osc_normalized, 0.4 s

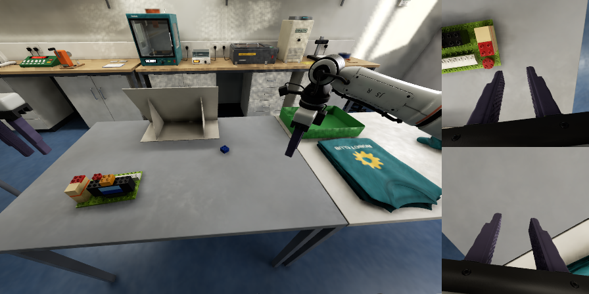R 500 -329 142, 0 0 -100, 68 -73 0, 45. L 570 489 192, 0 0 -100, -2 100 0, 37. Base. Head -9 41. Camera 153 -14 496, 74 -12 -66, -16 -99 0

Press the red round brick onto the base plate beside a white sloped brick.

done
